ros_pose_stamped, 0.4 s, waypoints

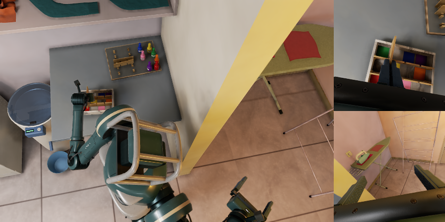R 353 -315 485, 91 24 -33, 24 -97 -5, 110. L -1 574 89, 22 48 -85, 90 -43 -1, 3. Base. Camera -42 -220 1433, 27 33 -91, 85 -52 6
right_pose: {position: {x: 0.3528, y: -0.3152, z: 0.4848}, orientation: {x: -0.812, y: -0.084, z: -0.571, w: 0.090}}
right_gripper: {position: 0.1100}
left_pose: {position: {x: -0.0007, y: 0.5737, z: 0.0892}, orientation: {x: -0.813, y: -0.512, z: -0.233, w: 0.150}}
left_gripper: {position: 0.0032}
base: {forward: 0.0000, left: 0.0000, turn_left: 0.000}

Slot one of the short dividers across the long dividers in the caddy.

right_pose: {position: {x: 0.3530, y: -0.3154, z: 0.4848}, orientation: {x: -0.812, y: -0.084, z: -0.571, w: 0.090}}
left_pose: {position: {x: -0.0008, y: 0.5708, z: 0.0746}, orientation: {x: -0.812, y: -0.513, z: -0.236, w: 0.149}}
left_gripper: {position: 0.0001}
base: {forward: -0.0002, left: 0.0003, turn_left: 0.000}
